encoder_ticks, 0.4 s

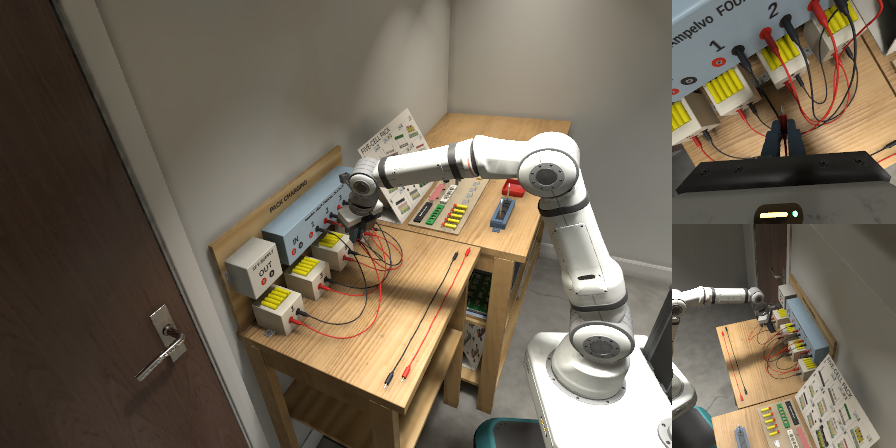R joints 18 18 89 -12 57 36, 607 -217 172, 22 -26 -94, -75 -67 0, 9. Torso joints 361. Base. Camera 454 681 821, 18 -81 -55, -98 -14 -12
2251,2248,3060,1911,2694,2453,9,361,0,0,2048

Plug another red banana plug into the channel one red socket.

2250,2313,2939,1990,2720,2212,0,361,0,0,2048
